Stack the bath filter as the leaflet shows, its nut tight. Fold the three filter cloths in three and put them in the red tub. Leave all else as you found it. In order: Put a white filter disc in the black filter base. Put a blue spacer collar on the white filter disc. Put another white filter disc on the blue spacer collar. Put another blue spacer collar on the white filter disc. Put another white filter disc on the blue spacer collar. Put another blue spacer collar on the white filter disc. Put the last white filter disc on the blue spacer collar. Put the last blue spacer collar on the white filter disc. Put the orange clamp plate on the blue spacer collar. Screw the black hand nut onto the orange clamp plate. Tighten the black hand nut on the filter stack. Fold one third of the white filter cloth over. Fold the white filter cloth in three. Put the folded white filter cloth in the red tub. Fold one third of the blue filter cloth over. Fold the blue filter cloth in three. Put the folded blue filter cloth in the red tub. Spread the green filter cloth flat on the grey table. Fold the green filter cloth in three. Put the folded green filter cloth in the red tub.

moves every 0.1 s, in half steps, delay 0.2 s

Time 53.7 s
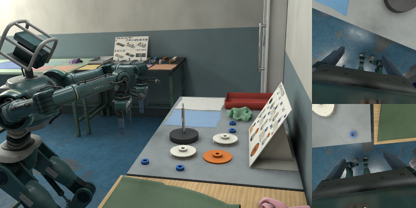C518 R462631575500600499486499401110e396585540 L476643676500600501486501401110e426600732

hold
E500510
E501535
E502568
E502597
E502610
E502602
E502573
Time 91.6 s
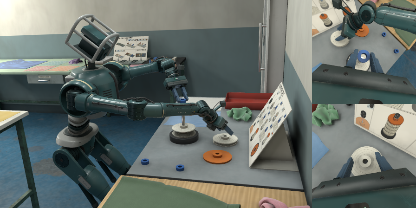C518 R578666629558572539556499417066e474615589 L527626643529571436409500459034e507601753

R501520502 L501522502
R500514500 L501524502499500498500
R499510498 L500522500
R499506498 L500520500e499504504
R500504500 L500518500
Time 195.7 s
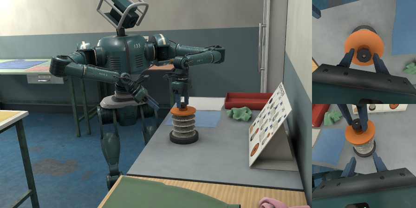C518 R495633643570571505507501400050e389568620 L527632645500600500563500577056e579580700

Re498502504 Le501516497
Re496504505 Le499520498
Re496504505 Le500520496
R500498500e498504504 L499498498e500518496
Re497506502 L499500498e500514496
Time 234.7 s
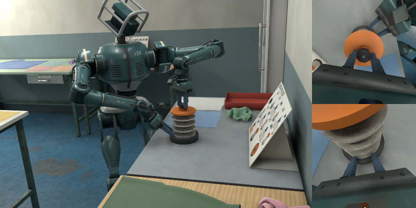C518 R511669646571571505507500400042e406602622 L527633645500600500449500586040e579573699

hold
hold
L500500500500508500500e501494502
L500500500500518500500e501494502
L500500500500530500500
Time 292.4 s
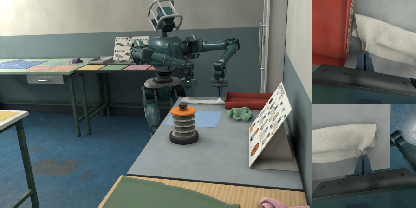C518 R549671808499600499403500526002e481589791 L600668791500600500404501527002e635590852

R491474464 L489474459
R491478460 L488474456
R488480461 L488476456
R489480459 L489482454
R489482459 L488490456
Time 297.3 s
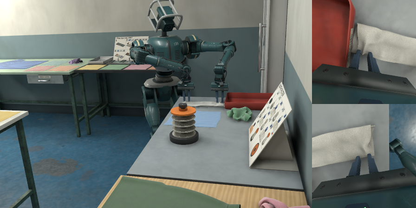C518 R542674793499600499403499526030e473593789 L597673775500600500404501527030e626594840

R500492500 L500492500
R498486499 L500484500
R496480498 L499480497500500500504
R490476493 L496474494
R483476485 L494472490
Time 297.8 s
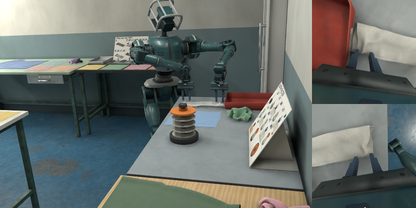C518 R542672793499600499403499526034e472591789 L597670775500600500404501527030e626593841

R477478480 L490472484
R474482481 L489472481
R479488483e480488499 L492478485
R486492488e487488500 L494486490
hold
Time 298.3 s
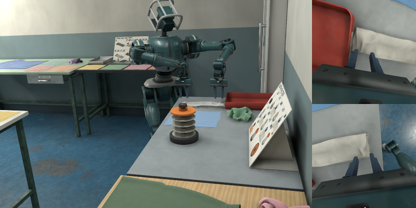C518 R538667789499600499403499526034e467589788 L595664772501600500404501527034e624591839

R498498499
L500500500
hold
R500502500500500500506
R501508498501500498500
R501516494500500496500
R500528491498500495500
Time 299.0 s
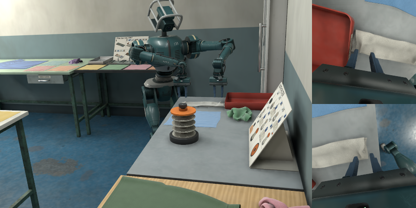C518 R536666788499600499403499526039e465588788 L594662771501600500404501527034e623590838

R498536490498500495500
R500536491498500495500
R499532493
R501526498
R500520500
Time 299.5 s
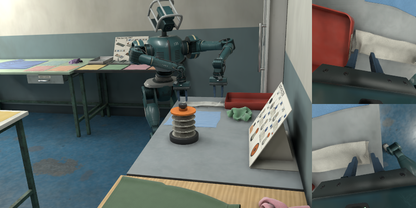C518 R536674786504600498403504526040e463593787 L594662771501600500404501527034e623590838

R500514500
R500510500
R500508500
hold
hold
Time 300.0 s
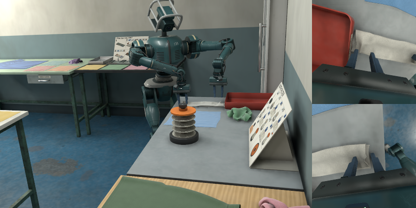C518 R536678785504600498403504526040e464595787 L594662771501600500404501527034e623590838

hold
R501506498500500500496
R503506499500500500493
R504506500500500500495
R504506500502500501493
R504506500
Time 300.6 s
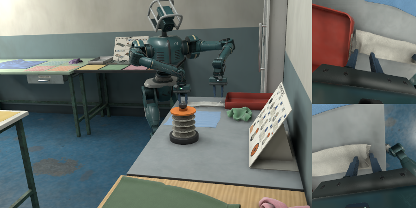C518 R537678785505600498403505526032e464595787 L594662771501600500404501527034e623590838

R503506499501500503495
R504506500
R503506499499500502495
R505506498500500500500
R503506499502500501496
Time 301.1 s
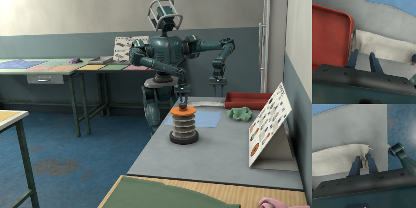C518 R538678785505600498403505526016e466595788 L594662771501600500404501527034e623590838

R504506500
R504506500500500500496
R505506498
R505508498500500500497
R505508498
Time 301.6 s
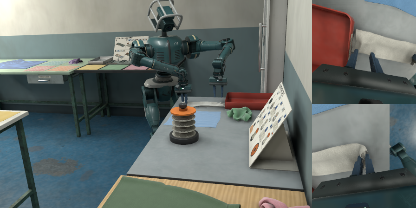C518 R539678785505600498403505526010e466596788 L594662771501600500404501527034e623590838

R504506500501500503497
hold
hold
hold
L501502498500500500506
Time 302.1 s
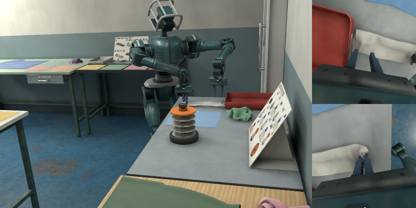C518 R540678784504600498403504526006e468596788 L594662771501600500404501527034e623590838

R497504501500500500504 L499504497
R494502504 L497508496501500503500
R489500504e489492499 L496512494
R484498505e489488499 L496512494501500503500
R480496504 L495512493501500503500
R478498505 L495512493500500504500
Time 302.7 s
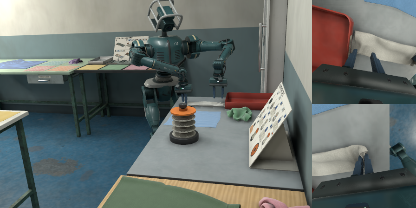C518 R539678785504600498403505526006e467595788 L594664770499600500404499527040e623591837

R478500505 L497514492
R478500505 L497514492501500503500
R482498505 L496512494501500503500
R485498504 L497508496501500503500
R490500502 L499506497
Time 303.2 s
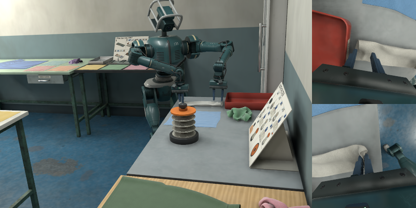C518 R533677786504600498403504526006e461593787 L593667768496600501404496527040e621594835

hold
hold
hold
L500506504e500494500
L503512508
L505520512
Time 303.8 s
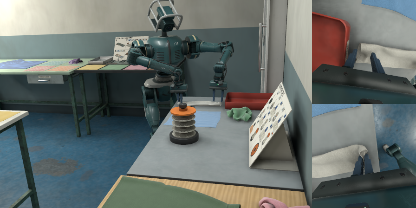C518 R531677786504600498403504526006e460593787 L592669768495600501404495527040e621594835

L507528512
L505528509
L503522504
L500518500
L500514500
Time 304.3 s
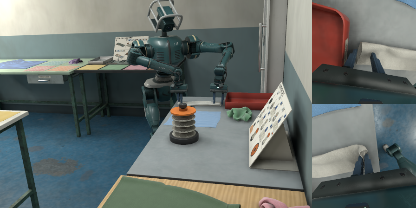C518 R531677786504600498403504526006e460593787 L594674770495600501404495527040e622597836

L500510500
hold
hold
L499508502500500500497
L496508503500500500493
L495508502
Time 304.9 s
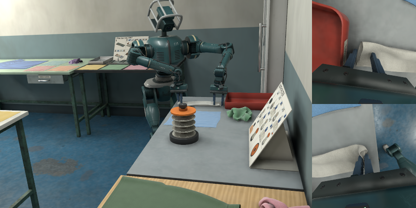C518 R531677787504600498403504526006e460593787 L594676770496600501404496527039e622597836

L495508502502500501494
L494508504
L496508503500500500496
L494508504
L496508503501500498495
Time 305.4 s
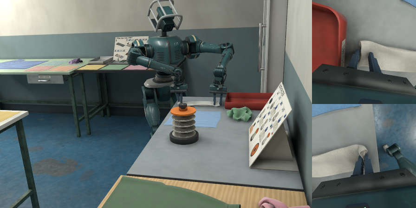C518 R531677787504600498403504526006e460593787 L592676771495600501404495527024e622598836

L494508504
L496510503501500498496
L496510503
L496510503500500500494
L494510504
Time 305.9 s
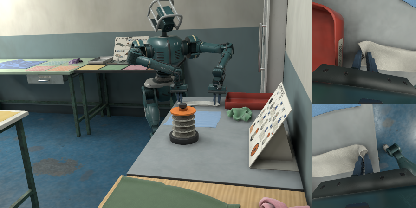C518 R531677787504600498403504526006e460593787 L591676771495600501404495527015e622597836

L494510504503500499497
L493510505
L493510505502500501497
L496510505500500500500
hold
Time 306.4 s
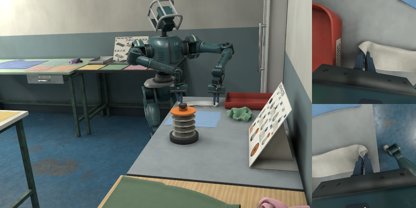C518 R531677787504600498403504526006e460593787 L590676771495600501404495526007e621597836

hold
R500496500 L499504502501500498497
R501488498 L500498500501500498504
R501478498 L499484497500502496500
R501468498 L501470494499502493500
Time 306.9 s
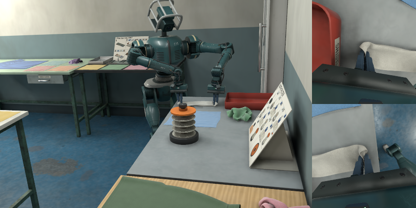C518 R531676787504600498403504526006e459593787 L589675771496600500404496526003e621597836

R502460496501502498500 L499458488e490468493
R502452492 L497450483500502496500e488472492
R499448488499504497500 L496442476499504497500e487474491
R499446488499504497500 L494440471499504497500
R498446486499504497500 L495442469498504499500
